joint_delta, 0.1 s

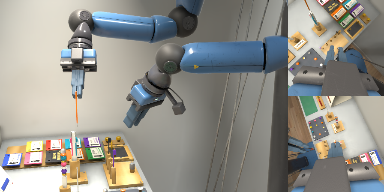R joints -5 10 89 34 -85 -69, 530 -48 245, 15 58 -80, 97 -26 0, 2. L joints -21 -15 103 23 -59 -42, 394 15 174, 33 -48 -81, -83 -56 0, 14. Torso joints 845. Base. Camera 648 1139 531, -24 -94 -24, -97 25 0

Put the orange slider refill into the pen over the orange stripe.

R515556423518453393498 L485502498509499493500 B500500500
